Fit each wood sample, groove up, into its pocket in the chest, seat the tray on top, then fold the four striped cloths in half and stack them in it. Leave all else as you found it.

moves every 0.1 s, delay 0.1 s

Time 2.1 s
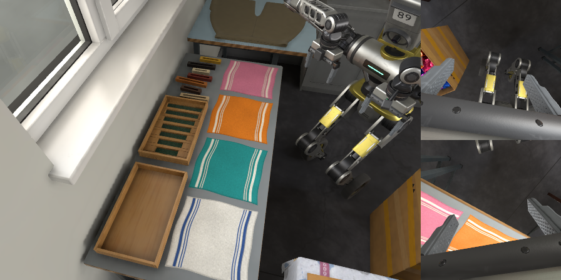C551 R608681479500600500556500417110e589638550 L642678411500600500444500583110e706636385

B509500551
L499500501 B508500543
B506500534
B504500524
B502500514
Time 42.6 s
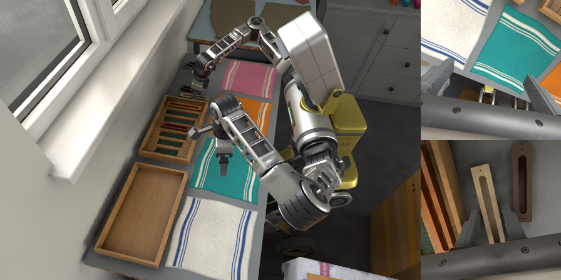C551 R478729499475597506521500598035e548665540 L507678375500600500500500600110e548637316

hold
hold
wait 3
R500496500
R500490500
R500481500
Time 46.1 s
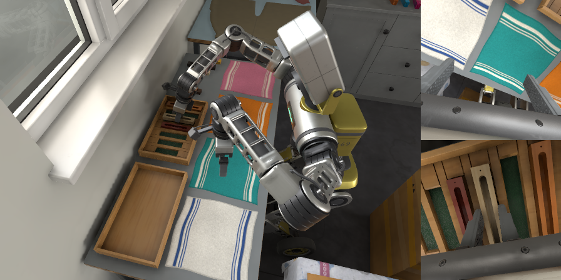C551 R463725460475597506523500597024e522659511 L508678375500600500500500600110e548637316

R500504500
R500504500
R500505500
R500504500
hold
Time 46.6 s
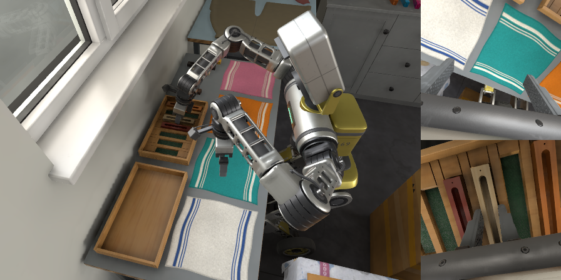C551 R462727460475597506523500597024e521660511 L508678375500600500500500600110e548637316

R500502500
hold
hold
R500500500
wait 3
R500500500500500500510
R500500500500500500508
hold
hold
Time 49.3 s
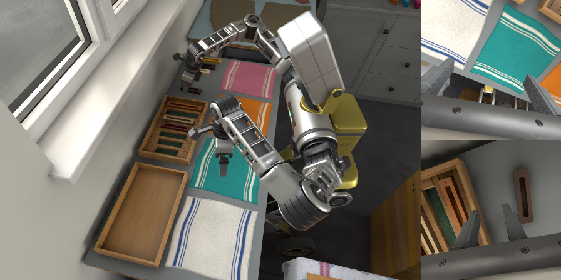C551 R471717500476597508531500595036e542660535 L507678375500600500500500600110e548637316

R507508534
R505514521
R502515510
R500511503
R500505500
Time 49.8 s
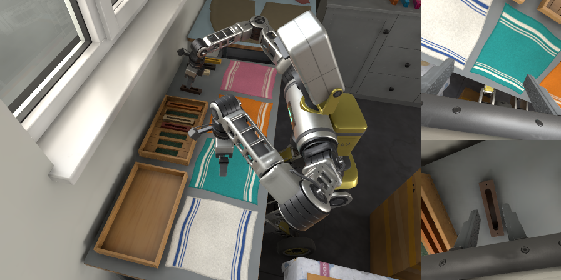C551 R473722513476597508533500595036e551665542 L508678375500600500500500600110e548637316

hold
R500500500
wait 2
R500502500500501500500
R500504500
R500507499
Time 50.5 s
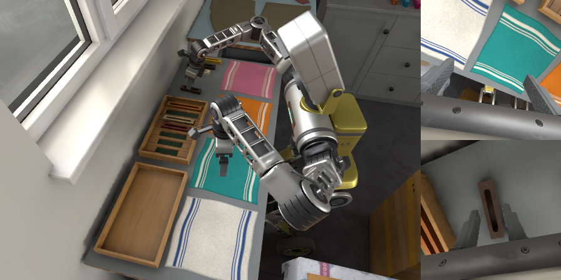C551 R473724513476597508534500594036e550666542 L508678375500600500500500600110e548637316

R500509499
R500510500
R501510500
R501508500
R500506500500501501500
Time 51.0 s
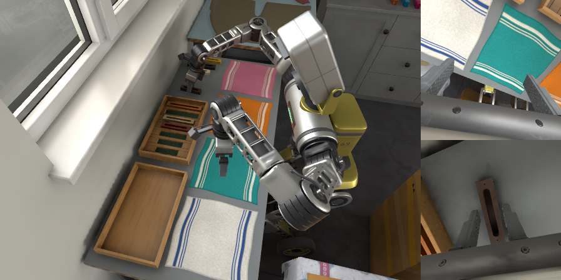C551 R474728513476597509534500594036e550667542 L508678375500600500500500600110e548637316

R500503500
hold
R500500500
hold
R500500500500500500464
hold
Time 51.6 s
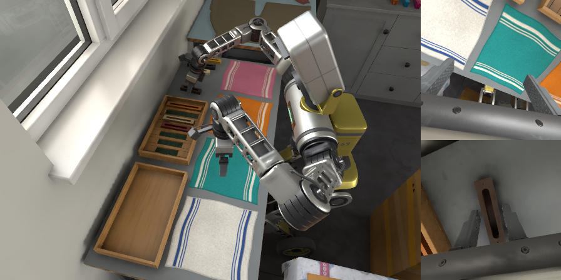C551 R474729513475596509534500594025e550667542 L507678375500600500500500600110e548637316

hold
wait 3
R500496500
R500490500
R500481500e501492499
R500474499e500490498
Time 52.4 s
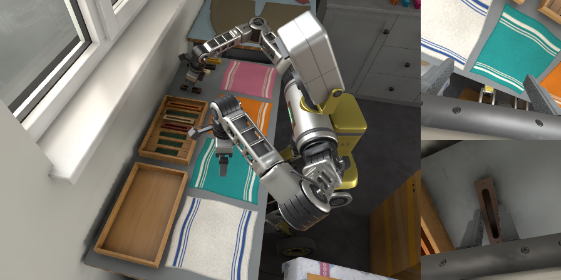C551 R474726513475596509534500594024e551666542 L507678375500600500500500600110e548637316

R498470494e497488496
R497472487500499499500
R493482472
R490493459500498500500
R489499453
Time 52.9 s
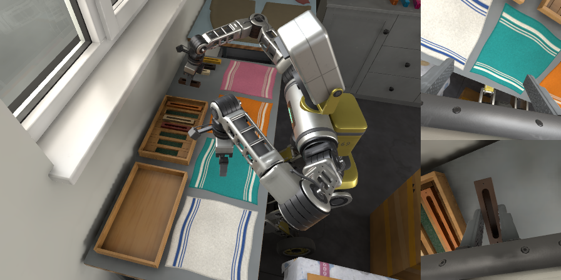C551 R472714507476597508534500594024e547661539 L508678375500600500500500600110e548636316

R490500452500498500500
R489500451500498500500e473489473
R489501451500498500500
R489500452500498501500
R489500452500497500500
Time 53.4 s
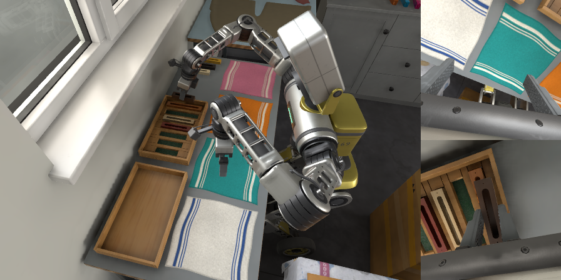C551 R467714481475597508530499595024e533656526 L507678375500600500500500600110e548637316

R489500452
R489500452500498500500
R489500452500498501500
R489500452499498501500
R489501452499498500500e485499459
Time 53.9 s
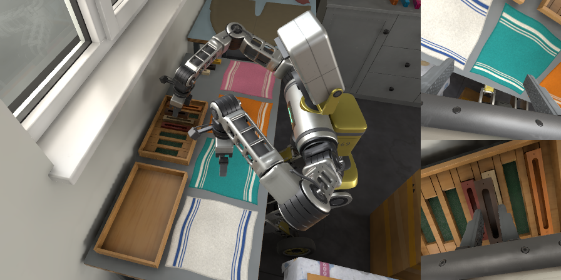C551 R461714455475597508526499596024e520655507 L507678375500600500500500600110e548637316

R489500453500498500500
R490503455500498501500
R492509460500498500500
R494516475
R497520490
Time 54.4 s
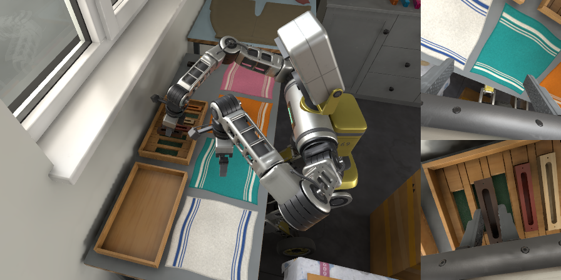C551 R456716431475597507523499597024e514657484 L508678375500600500500500600110e548637316

R499517499
R500511500
R500505501
hold
hold
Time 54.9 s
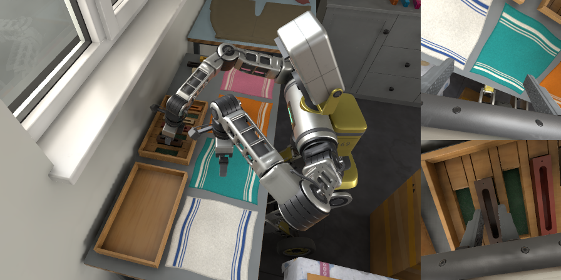C551 R455723429475597506523499597024e513661482 L507678375500600500500500600110e548637316

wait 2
R500501500500500501500
R499502500
R499503500
R500504500499500500500
R500505499
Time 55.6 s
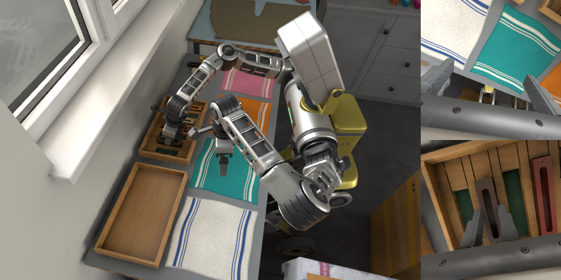C551 R455724429474596506523500597024e512661482 L507678375500600500500500600110e548637316

R500505500
R500505500
R500505500
R500504500
R500503500
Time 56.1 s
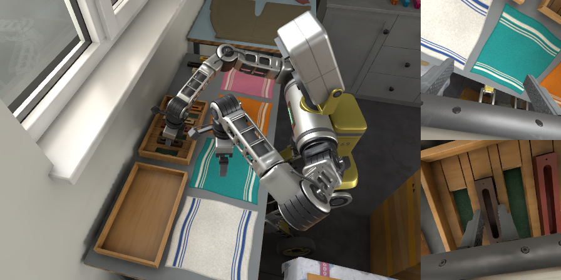C551 R455727429474596506523500597024e512662482 L507678375500600500500500600110e548637316

hold
hold
R500500500
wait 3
R500500500500500500510
R500500500500500500508
hold
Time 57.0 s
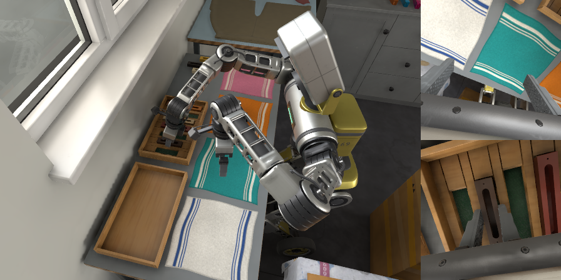C551 R455727428474596506523500597034e512662482 L508678375500600500500500600110e548637316

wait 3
R500497500
R500491500
R500481501
R502476506500500500504
R506479521
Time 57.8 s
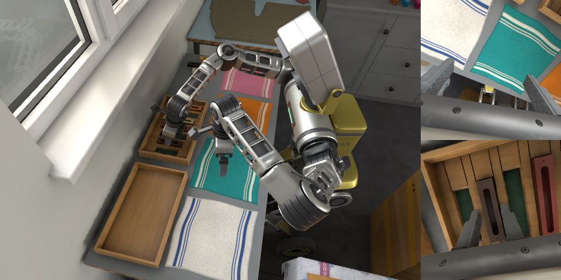C551 R455723429474596506523500597032e513661483 L507678375500600500500500600110e548637316

R509487536
R511494546
R513498549
R513500549
R513500549
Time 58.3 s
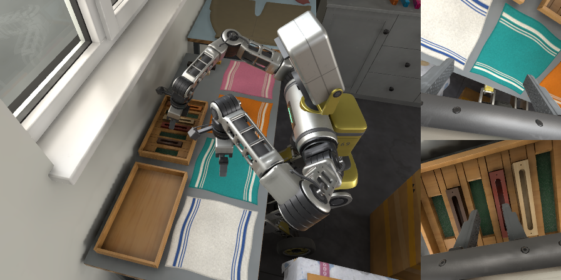C551 R461716450474596505523501597036e520656506 L507678375500600500500500600110e548637316

R513500549
R513500550501499500500e525500538
R512500550e526501535
R512500549e527504533
R513500549500500499500
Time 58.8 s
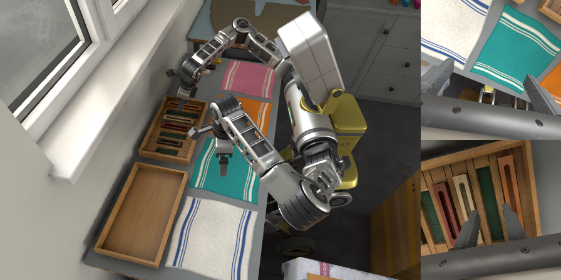C551 R467716476473596506522500598036e533657526 L508678375500600500500500600110e548637316

R513500549
R513500549
R513500549
R513500549
R512500549
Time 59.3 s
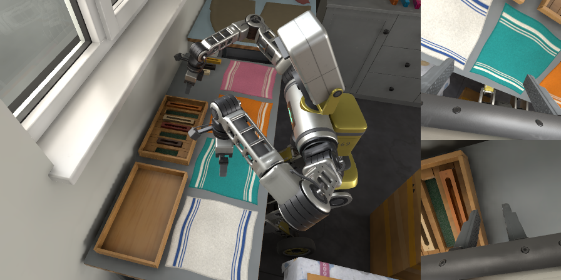C551 R474716503474596505522500598036e549663541 L508678375500600500500500600110e548637316

R512500549
R513500549
R513500550
R513500550
R512500549
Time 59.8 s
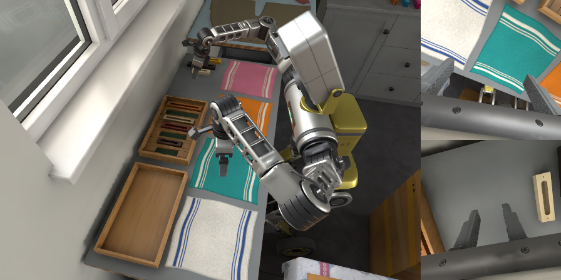C551 R479716526474596505521500598036e562669547 L508678375500600500500500600110e548637316

R512501547
R510508536
R506515523
R502515511501499500500
R501511504
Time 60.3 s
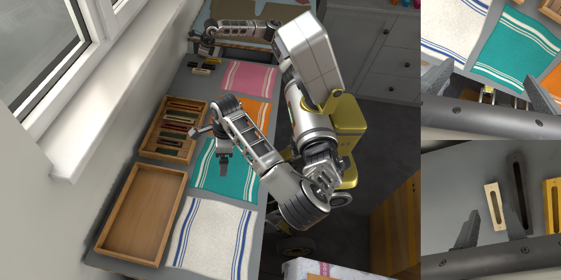C551 R485720548474596506521500598036e571674550 L508678375500600500500500600110e548637316

R500505500500500500500
hold
hold
hold
R500502500
R500505500
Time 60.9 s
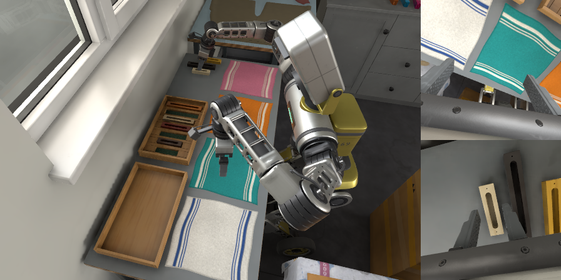C551 R485722548474596506521500598036e571674550 L508678375500600500500500600110e548637316

R501508500
R501510500500500499500
R500511500
R500510499
R501508499
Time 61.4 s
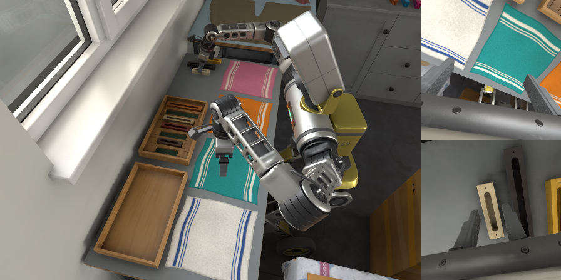C551 R485727548475597506521500598036e571675550 L507678375500600500500500600110e548637316

R500506500
hold
hold
hold
R500500500500500500464
hold
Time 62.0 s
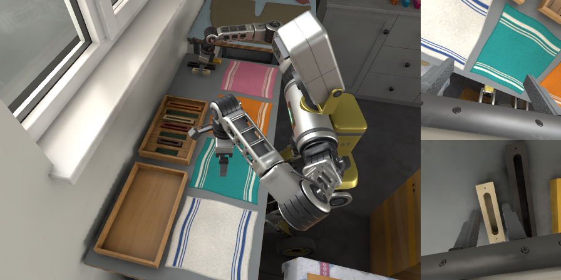C551 R485729548475597506521500598036e571675550 L508678375500600500500500600110e548637316

hold
hold
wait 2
R500495500
R500489500
R500480500e500494499
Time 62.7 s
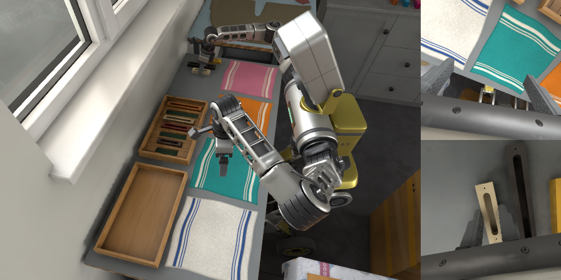C551 R485728548475597506521500598024e571675550 L507678375500600500500500600110e548637316

R500474499e499492499
R498470493
R496473484
R492482470
R489493457
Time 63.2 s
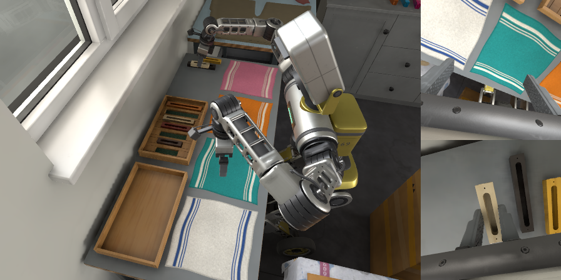C551 R483714541475597506521500598024e568671549 L508678375500600500500500600110e548637316

R487499451
R487501450
R487501450e475486489
R487500450e473483486
R487499451500501500500
